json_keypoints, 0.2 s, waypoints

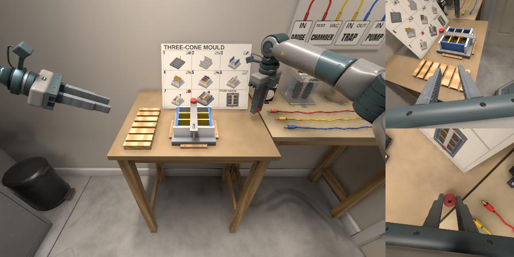R 753 -280 52, 0 0 -100, 55 -84 0, 28. L 589 281 177, 35 -74 -57, -90 -43 0, 40. Base. Head 0 40. Camera 141 1 458, 76 0 -65, 0 -100 0
{"right": {"points": [753.9, -280.3, 172.0, 740.2, -260.2, 52.0, 766.7, -300.5, 51.9]}, "left": {"points": [546.8, 369.6, 245.5, 561.9, 267.8, 176.8, 616.1, 293.5, 176.9]}, "base": [0.0, 0.0, 0.000], "head": [0.001, 0.699]}

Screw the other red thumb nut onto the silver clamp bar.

{"right": {"points": [731.0, -241.3, 212.2, 722.4, -235.8, 92.2, 738.6, -247.6, 92.2]}, "left": {"points": [546.7, 369.8, 245.4, 561.9, 268.0, 176.7, 616.1, 293.7, 176.9]}, "base": [0.0, -0.1, 0.000], "head": [0.000, 0.700]}
